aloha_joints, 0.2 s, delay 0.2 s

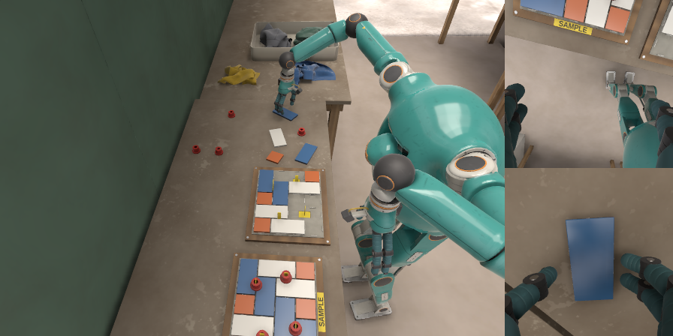R joints 58 102 -70 97 102 -66 -33, 372 -537 42, 0 0 -100, 74 67 0, 66, tips 0 -42 146, 12 41 146, -12 41 146. L joints 83 101 -43 121 -62 105 -43, 322 346 284, 0 0 -100, 0 -100 0, 126, tips 0 75 145, 12 -74 147, -12 -74 147. Torso joints 475. Base. Camera 600 754 995, -3 -69 -72, -99 9 -5
[1.453, 1.767, -0.754, 2.112, -1.084, 1.826, -0.745, 1.00, 0.000, 0.075, 0.145, 0.012, -0.074, 0.147, -0.012, -0.074, 0.147, 1.019, 1.789, -1.217, 1.698, 1.780, -1.149, -0.580, 0.52, 0.000, -0.042, 0.146, 0.012, 0.041, 0.146, -0.012, 0.041, 0.146, 0.475, 0.000, 0.000, 0.000]

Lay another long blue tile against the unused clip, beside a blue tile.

[1.453, 1.767, -0.754, 2.112, -1.084, 1.826, -0.745, 1.00, 0.000, 0.075, 0.145, 0.012, -0.074, 0.147, -0.012, -0.074, 0.147, 1.018, 1.783, -1.218, 1.697, 1.773, -1.145, -0.579, 0.52, 0.000, -0.041, 0.146, 0.012, 0.040, 0.147, -0.012, 0.040, 0.146, 0.475, 0.000, 0.000, 0.000]
